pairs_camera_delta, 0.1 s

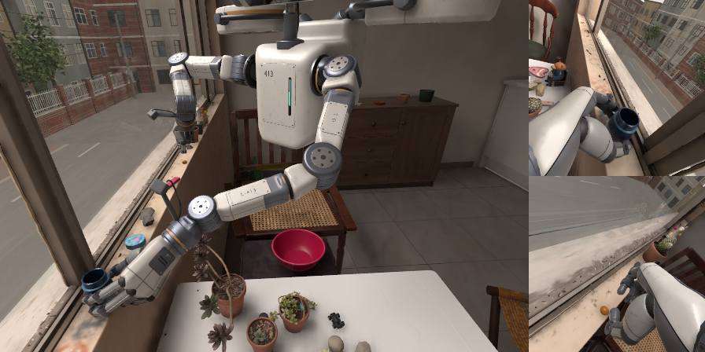R -309 -90 1034, -1 90 43, -42 -40 81, 13, tips 17 27 107, 17 67 108, 6 44 74, -10 40 66, -22 39 60. L -290 202 489, -87 46 19, -5 -45 89, 40, tips 15 -19 124, 24 -73 126, 6 -74 125, -10 -40 61, -21 -40 55. Camera 618, -3 -89 -45

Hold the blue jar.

R: position x=+0 y=+0 z=+0 grip=-1 thumb thumb_x=+0 thumb_y=+0 thumb_z=-1 index index_x=-1 index_y=+0 index_z=+0 middle middle_x=+0 middle_y=+0 middle_z=+0 ring ring_x=+0 ring_y=+1 ring_z=+0 little little_x=+1 little_y=+0 little_z=+0 | L: position x=+0 y=+0 z=+0 grip=-15 thumb thumb_x=+1 thumb_y=-25 thumb_z=-6 index index_x=-1 index_y=+13 index_z=-2 middle middle_x=+0 middle_y=+13 middle_z=-3 ring ring_x=+0 ring_y=+0 ring_z=-2 little little_x=+0 little_y=+0 little_z=-1
